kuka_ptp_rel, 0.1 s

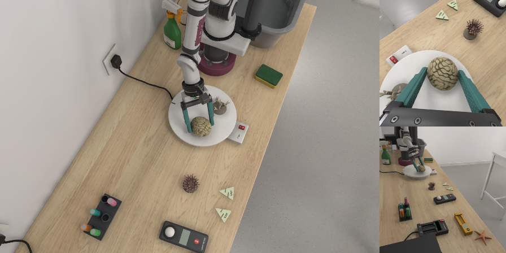R joints 2 22 140 94 25 31, 342 78 87, 36 35 -87, 69 -72 -1, 71. Camera 729 202 983, -38 -16 -91, -41 91 1

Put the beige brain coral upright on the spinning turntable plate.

PTP_REL {A1 -0.34, A2 0.92, A3 0.13, A4 2.74, A5 0.34, A6 -2.79}
GRIP(66.9)
